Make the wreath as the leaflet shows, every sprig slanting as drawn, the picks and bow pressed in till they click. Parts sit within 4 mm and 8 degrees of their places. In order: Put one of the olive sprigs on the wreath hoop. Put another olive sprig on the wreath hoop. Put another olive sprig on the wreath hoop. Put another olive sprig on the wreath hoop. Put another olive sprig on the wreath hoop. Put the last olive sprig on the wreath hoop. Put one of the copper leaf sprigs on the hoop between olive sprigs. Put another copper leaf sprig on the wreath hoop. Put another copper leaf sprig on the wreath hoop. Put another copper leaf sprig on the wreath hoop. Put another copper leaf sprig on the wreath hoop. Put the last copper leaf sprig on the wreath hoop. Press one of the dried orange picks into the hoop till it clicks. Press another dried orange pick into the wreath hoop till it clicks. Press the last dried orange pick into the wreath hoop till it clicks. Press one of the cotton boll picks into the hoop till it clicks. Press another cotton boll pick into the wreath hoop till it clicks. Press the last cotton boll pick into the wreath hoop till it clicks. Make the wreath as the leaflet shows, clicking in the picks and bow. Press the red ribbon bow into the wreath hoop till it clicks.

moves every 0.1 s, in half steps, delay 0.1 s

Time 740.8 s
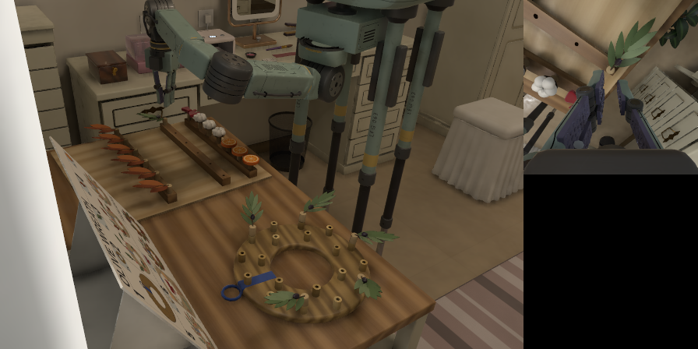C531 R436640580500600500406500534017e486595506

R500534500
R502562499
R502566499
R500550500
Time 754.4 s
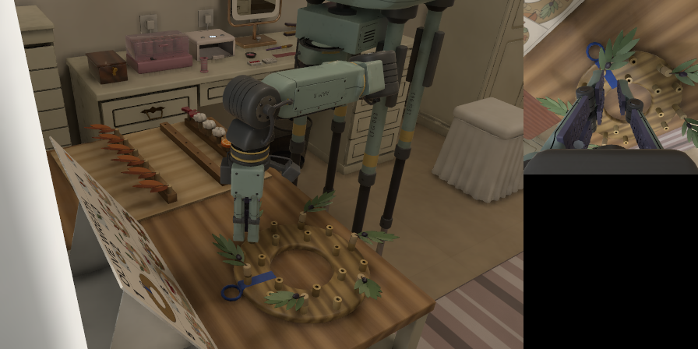C531 R499634425500600500522500598017e563583488

R468498548500600500500
R465498547500600500500
R467500546502600499500
R466500549502602499500e501518493
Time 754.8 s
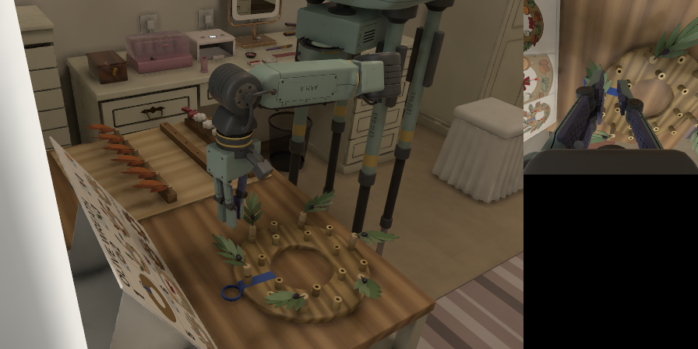C531 R492634435500600499582500558017e565583488

R466502549502602499500
R467502546502600499500
R467500546502600499500
R466500549501602502500
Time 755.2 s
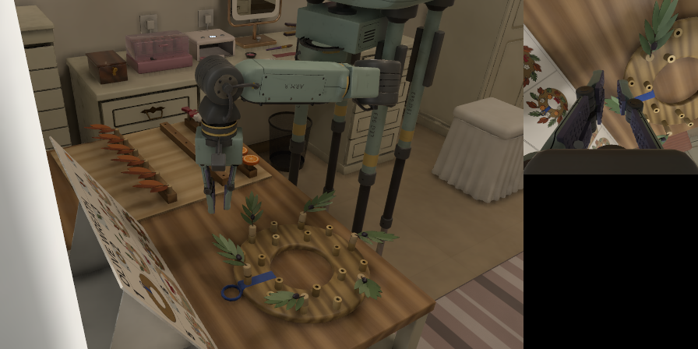C531 R485634445500600500599499487017e564587486

R466500549501602502500
R468500548502600499500
R467500546502600499500
R465500547500602500500
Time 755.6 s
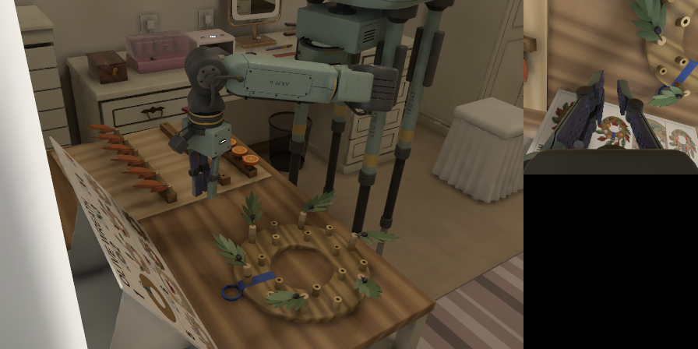C531 R478634455500600500564500423017e562590485

R465500547500600500500
R468502548502598499500
R468500548502600499500
R468500548500602500500e478492500
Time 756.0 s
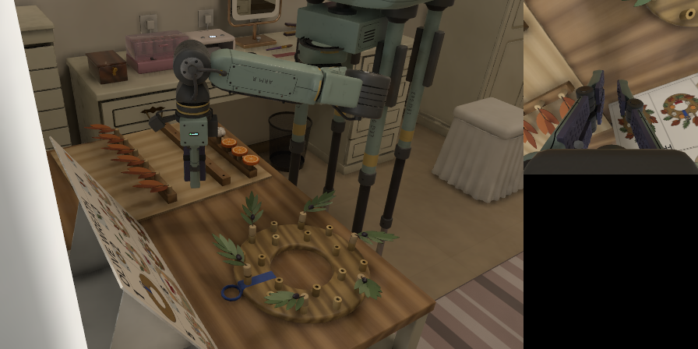C531 R471634465500600500495500400017e557592483

R465500547500602500500e477490501
R466500549500602500500
R466502549502602499500
R468504548502602499500e471504497
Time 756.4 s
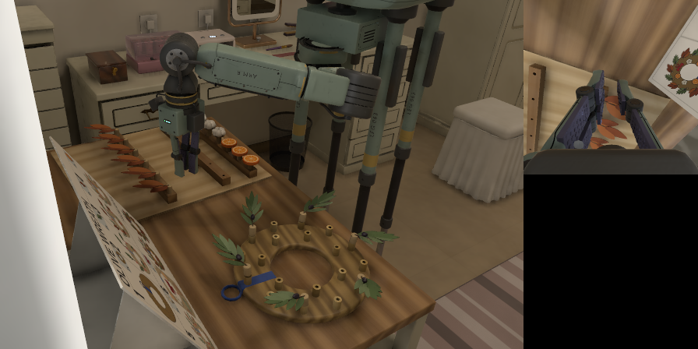C531 R464634476500600500429500430017e552592483

R467504546500600500500e473488502
R469508545500600500500e472496501
R469516545500602500500
R473524535502592499500
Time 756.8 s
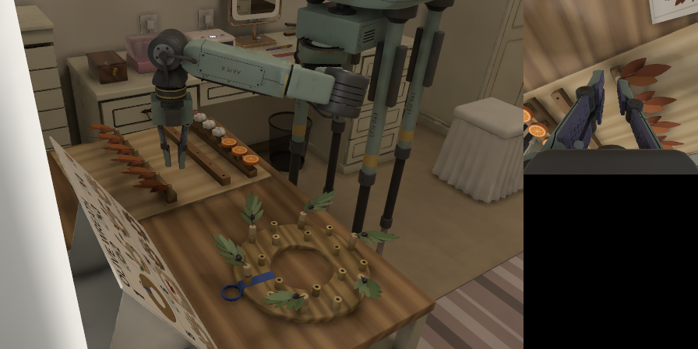C531 R457636485500600500400500496017e546593483

R483528522502574499500
R494522511500546500500e497504499
R498510505500522500500
hold
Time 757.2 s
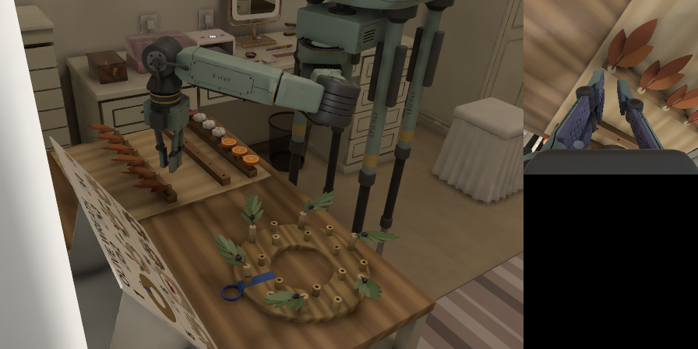C531 R455640489500600500406500534017e543595482

hold
hold
R500536500501500502507
R498568501
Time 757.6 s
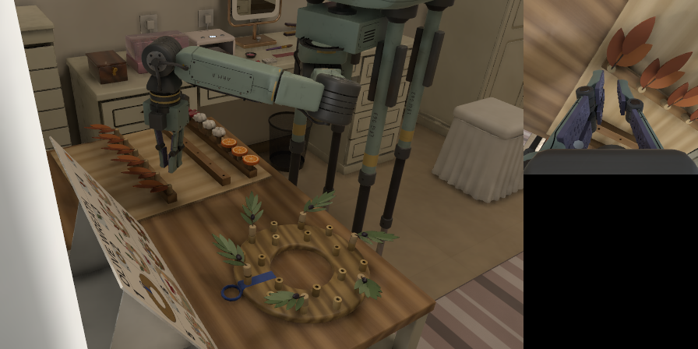C531 R455643489500600500406500534017e543596482

R498570501500500500500
R500552500
R500532500
R500520500
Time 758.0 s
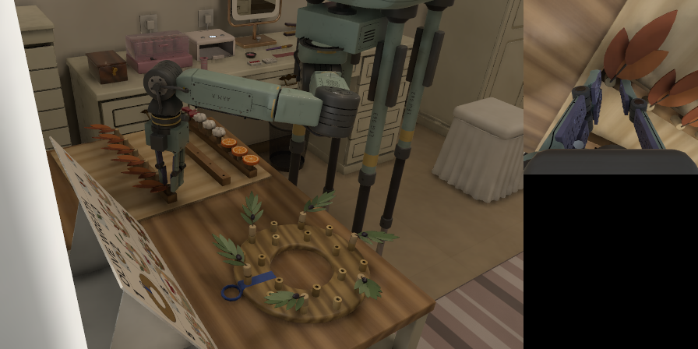C531 R454654489500600500406500534024e544602481

R500508500
hold
hold
R500500500500500500476
hold
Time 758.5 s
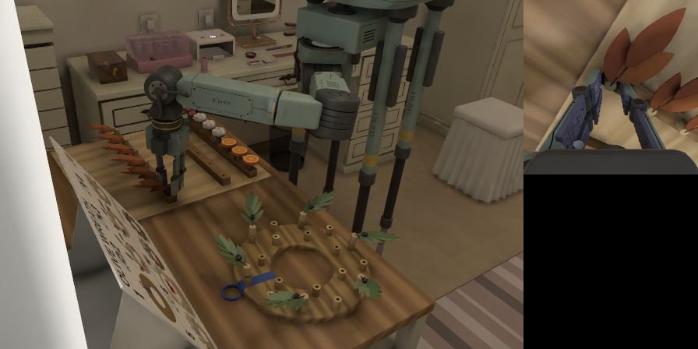C531 R454655489500600500406500534024e544602481

hold
hold
hold
hold
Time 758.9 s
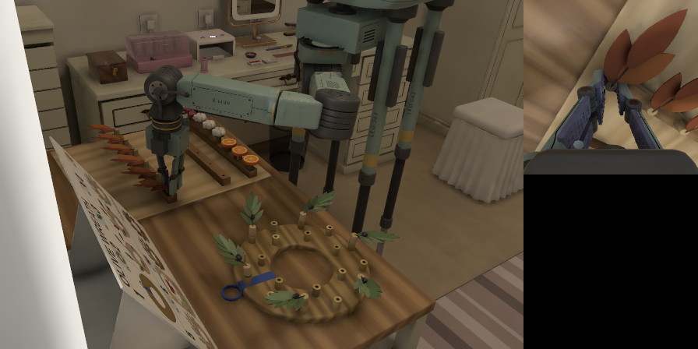C531 R455655489500600500406500534014e544602481

hold
hold
R500488500
R500468500
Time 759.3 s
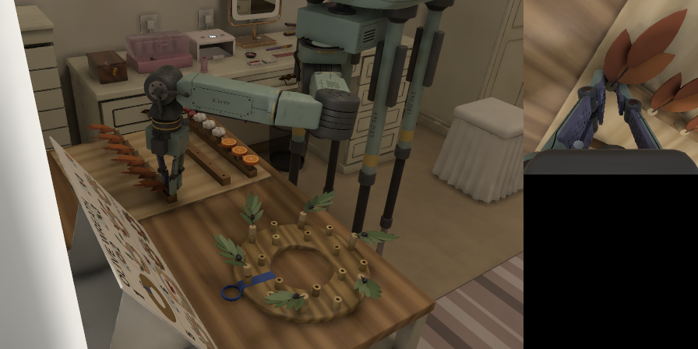C531 R455655489500600500406500534014e544602481

R500442500
R500422500
R513416488500498500500
R533422469500496500500
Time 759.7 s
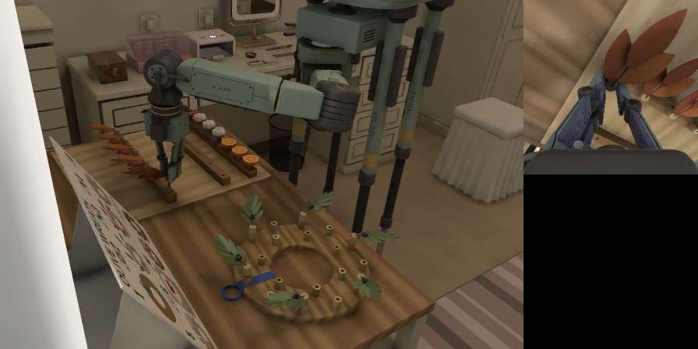C531 R455642489500600500406500534014e544595482

R558444446500492500500
R578472427500488500500
R592490413499486498500e586476515
R594498412501486497500e581476519
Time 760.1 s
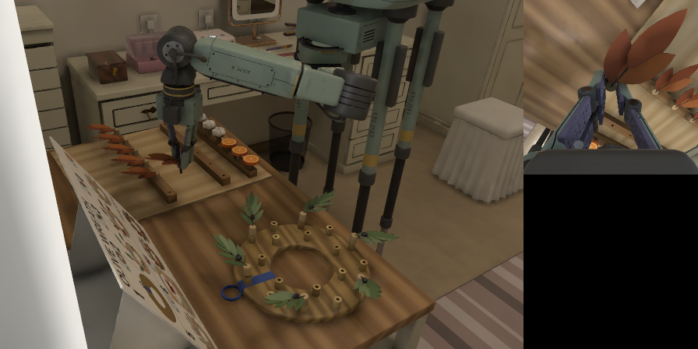C531 R468632476499600500404499528014e558591484

R596498411499486498500e574490517
R596502413500486500500e568510513
R593502415500486500500e557508513
R593500415499486498500
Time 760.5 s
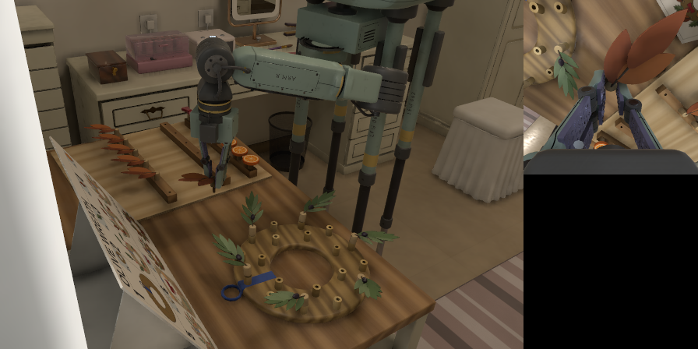C531 R488632458499600501402499518014e573591487

R596498411499486498500
R596500411497486499500
R596502411498486501500
R592500413499486498500
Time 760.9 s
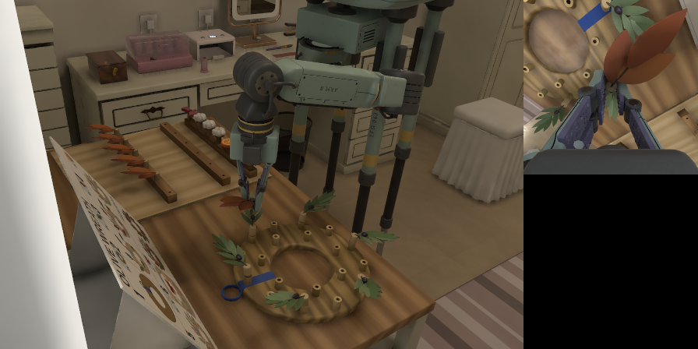C531 R508632439500600500400499508014e580592489

R596500411499484498500
R592500413497486499500
R593504415497486499500
R591510415497486499500
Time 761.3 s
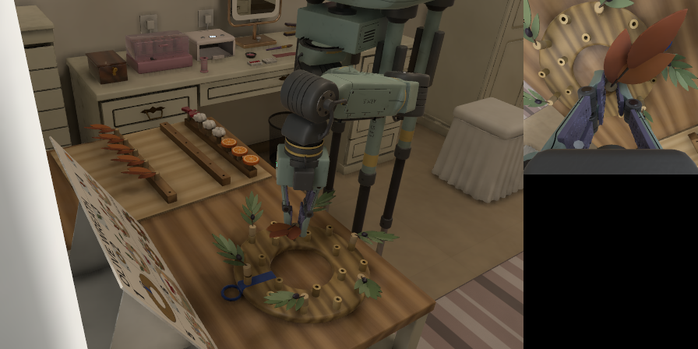C531 R530632418500600501400500496014e581593489

R577524425497486499500
R554540448499490498500
R525538472497494499500
R508520488
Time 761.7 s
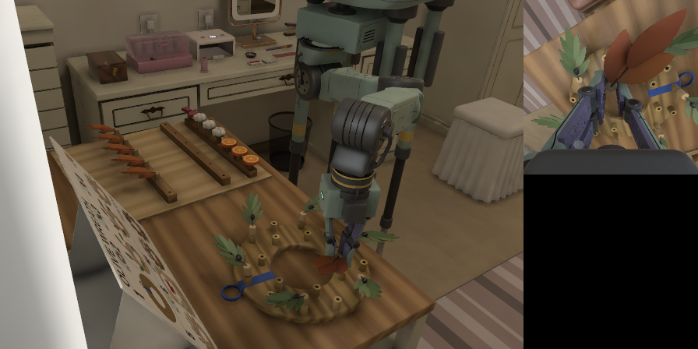C531 R542638407500600501401500488014e578597487

R501504497
R498498501500500500500
hold
R497500499
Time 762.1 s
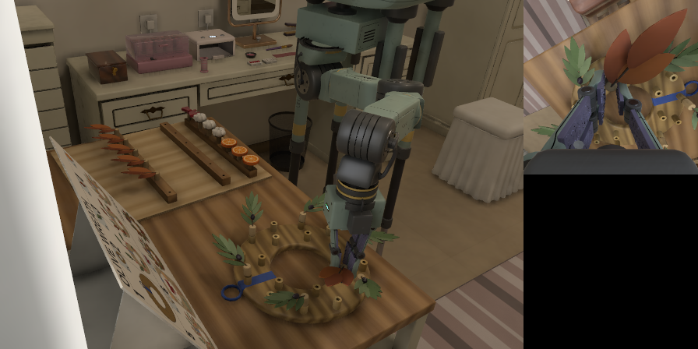C531 R543639406500600500401500487014e578597487

hold
hold
R500522500500504500500
R500544500500506500500
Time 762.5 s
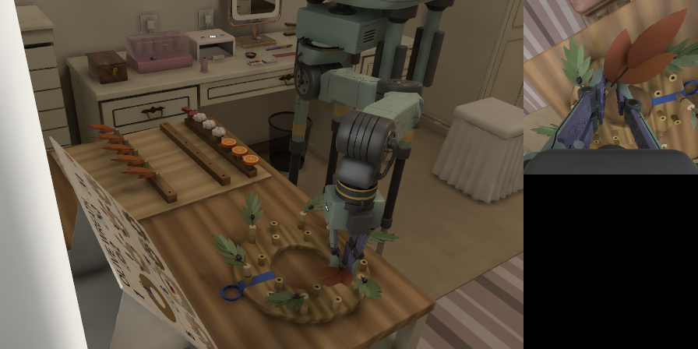C531 R543639406500600500401500488014e578598487

R500548500
R500536500
R500524500
R502516499
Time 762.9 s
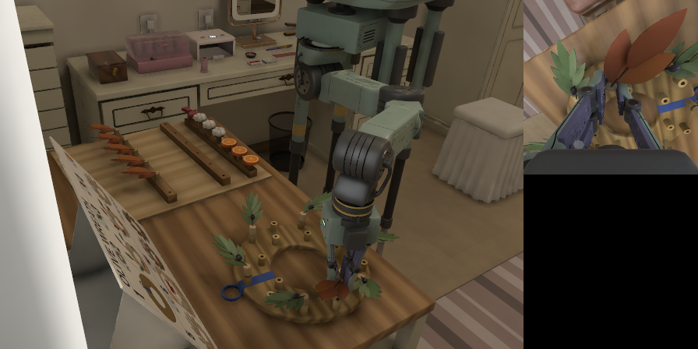C531 R543648406500600500400500490014e580602487

R502516499
R500516500
R498526501
R498534501
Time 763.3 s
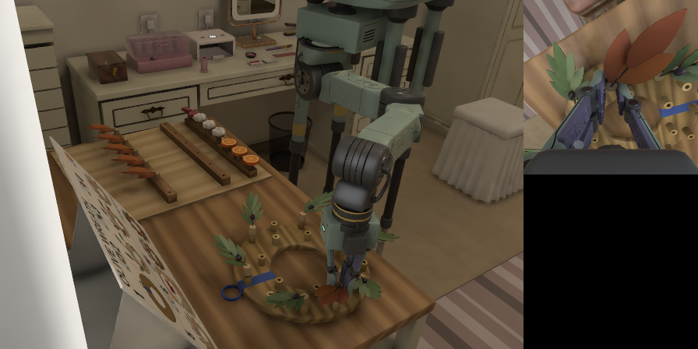C531 R543650406500600499401500490014e581602487

R498534501
hold
hold
hold
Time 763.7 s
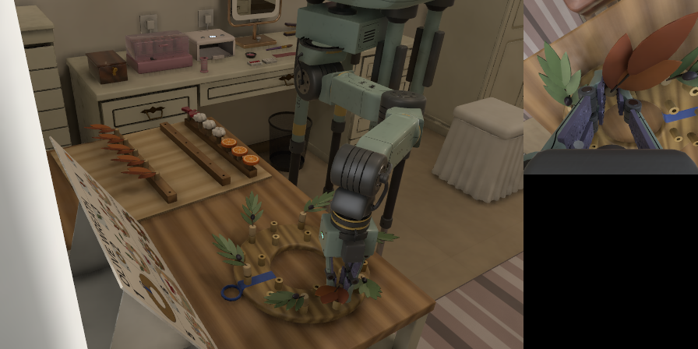C531 R543655406500600500401500490013e581604487

R497498499500500500510
R497498499500500500504
R498496501
R502480499
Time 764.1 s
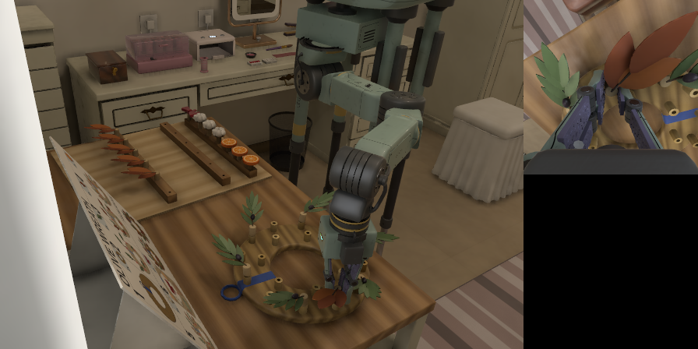C531 R542654406500600500401500490017e581604487

R502458499
R500424500
R496402506
R471420529500502500500
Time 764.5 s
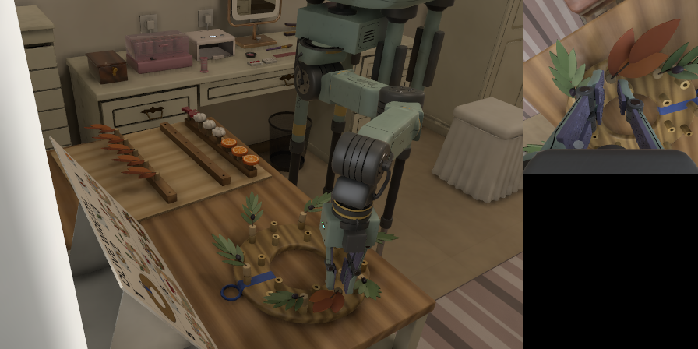C531 R543643406500600500401500490017e579597487

R441456556500506500500
R421484576500510500500
R412496586500510500500
R409500589502512499500
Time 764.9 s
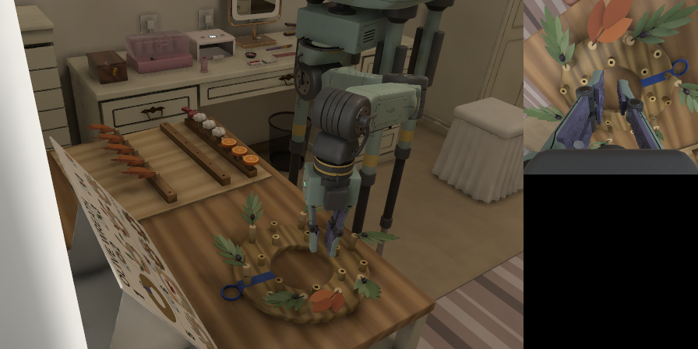C531 R530634418500600499400500495017e582593490

R408502592503512501500
R408502592503512501500
R408502592503512501500
R407502590503512501500
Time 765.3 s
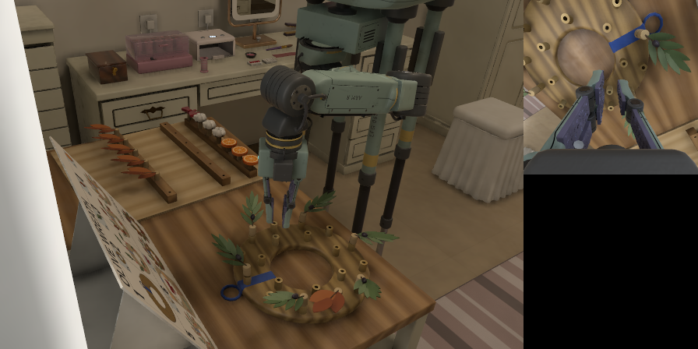C531 R511634438500600499400501503017e581592490

R403502591503512501500
R409502589501512502500
R406502592501514502500
R407500590502512499500
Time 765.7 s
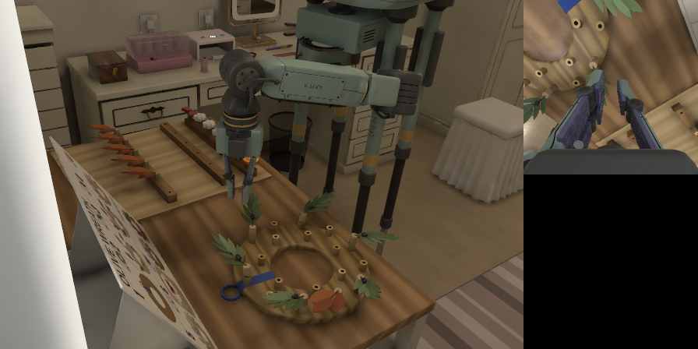C531 R491634457500600499401500512017e573591487

R407500590502512499500
R407502590501512502500
R409502589501512502500
R409500589501512502500
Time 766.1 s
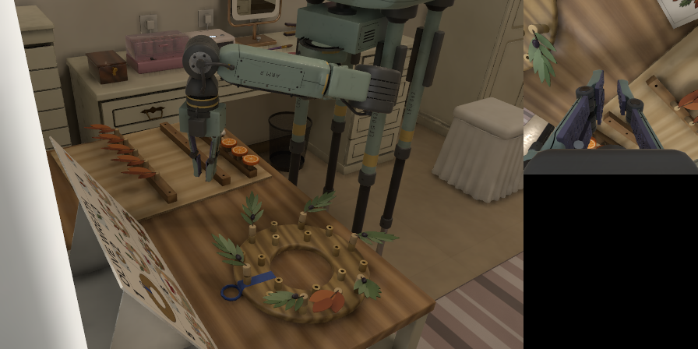C531 R472634476500600499402500521017e558589485

R409500589501512502500
R411506588500512500500
R415514582500512500500
R432528567501510502500
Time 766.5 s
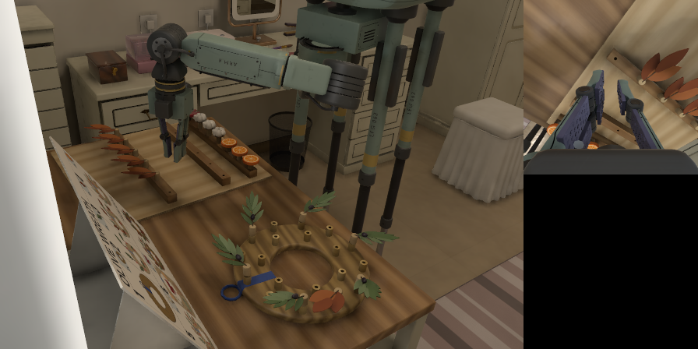C531 R453635495501600499404501530017e538587485

R456536542501508502500
R480528519
hold
hold
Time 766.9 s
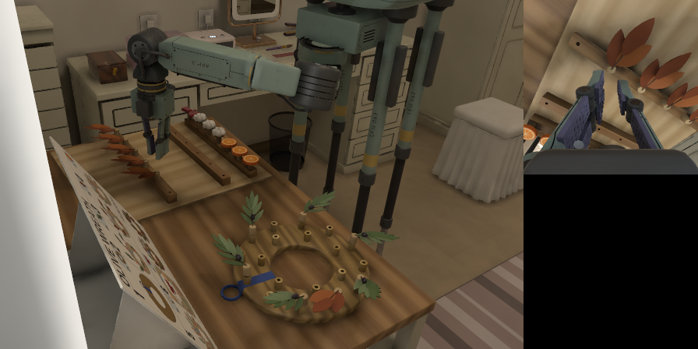C531 R444640503500600499406500534017e532589485

hold
hold
R502534499500500500507
R504566498
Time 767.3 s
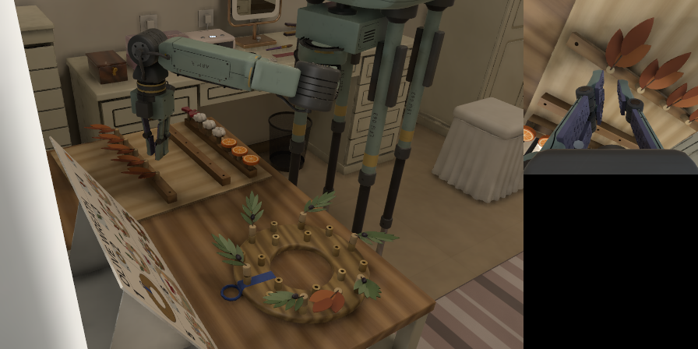C531 R444641503500600499406500534017e533590485

R502570499
R500550500
R500530500
R502518499
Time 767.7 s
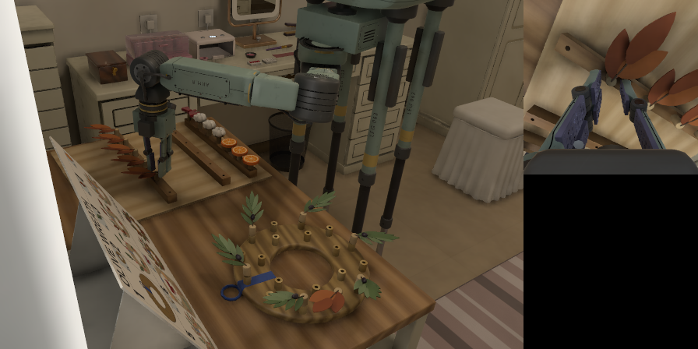C531 R445654502500600500406500534024e533596483

R499508498
hold
R500500500
hold
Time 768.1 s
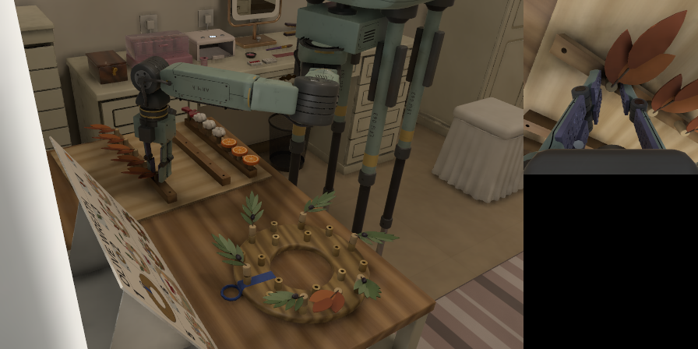C531 R445655502500600500406500534024e533597483

R500500500500500500476
hold
hold
hold
hold
